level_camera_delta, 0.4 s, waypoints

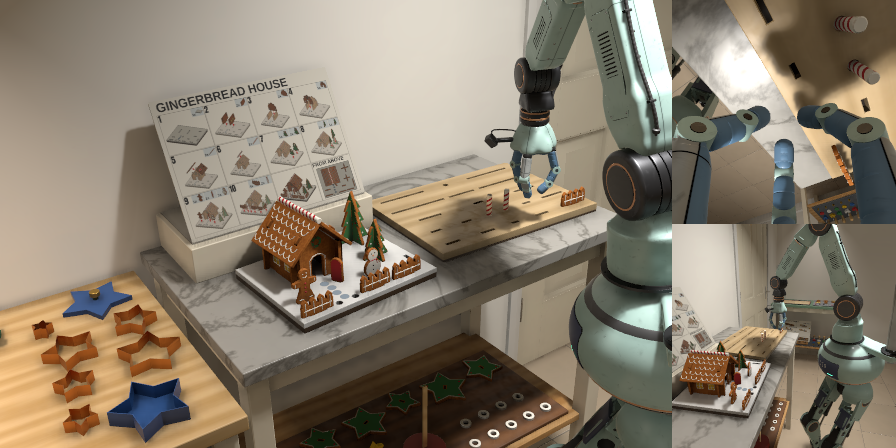R 390 659 1491, 2 100 0, 49 -1 87, 27, tips 0 -22 146, 19 11 146, -19 11 146. Camera 1628, -2 44 90, 100 5 0

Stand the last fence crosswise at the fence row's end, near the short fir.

R627528593499503502500i500500500m500500500
